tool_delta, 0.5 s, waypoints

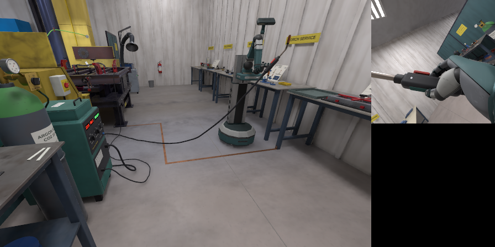R 842 102 1628, 57 -18 -80, -81 -25 -53, 35, tips 8 23 124, 19 71 125, 5 74 124. Base. Camera 1296, 0 41 91, 100 0 0

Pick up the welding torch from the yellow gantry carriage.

R504499504501501499485t509529491i502483495m499489498 B473499530
